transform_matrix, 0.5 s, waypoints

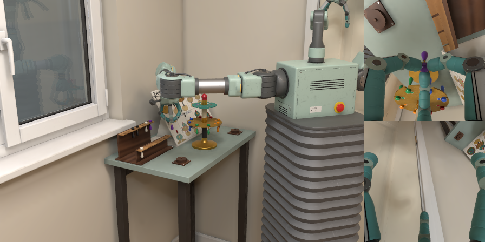R 207 -160 616, 42 0 -91, 65 70 30, 142, tips 0 -82 147, 71 41 147, -71 41 147. L 376 523 153, -3 -9 -100, 66 75 -9, 10, tips 0 13 131, 11 -6 132, -11 -6 132. Base. Camera -1546 959 729, 93 -24 -28, -25 -97 -2
right matrix: -0.632 0.652 0.419 0.207 0.717 0.697 -0.003 -0.160 -0.294 0.299 -0.908 0.616; gripper: 0.142; thumb: 0.000 -0.082 0.147; index: 0.071 0.041 0.147; middle: -0.071 0.041 0.147
left matrix: -0.755 0.655 -0.028 0.376 0.655 0.751 -0.089 0.523 -0.037 -0.086 -0.996 0.153; gripper: 0.010; thumb: 0.000 0.013 0.131; index: 0.011 -0.006 0.132; middle: -0.011 -0.006 0.132
base: 0.000 0.000 0.000

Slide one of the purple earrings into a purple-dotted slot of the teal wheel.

right matrix: -0.633 0.652 0.417 0.206 0.717 0.697 0.000 -0.160 -0.291 0.299 -0.909 0.616
left matrix: -0.789 0.612 -0.050 0.447 0.611 0.775 -0.163 0.429 -0.060 -0.159 -0.985 0.215; gripper: 0.000; thumb: 0.000 0.008 0.128; index: 0.004 -0.002 0.127; middle: -0.004 -0.002 0.127
base: 0.000 0.000 -0.001
